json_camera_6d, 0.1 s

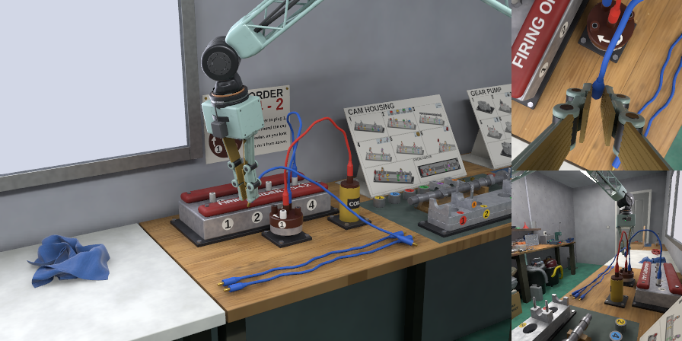R -19 51 1493, 17 89 42, 75 17 -65, 14. Camera 653, -3 -96 -29
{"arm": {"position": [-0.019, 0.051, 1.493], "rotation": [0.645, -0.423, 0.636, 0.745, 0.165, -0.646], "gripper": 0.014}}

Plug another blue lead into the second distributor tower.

{"arm": {"position": [-0.006, 0.040, 1.519], "rotation": [0.598, -0.586, 0.547, 0.750, 0.169, -0.639], "gripper": 0.000}}
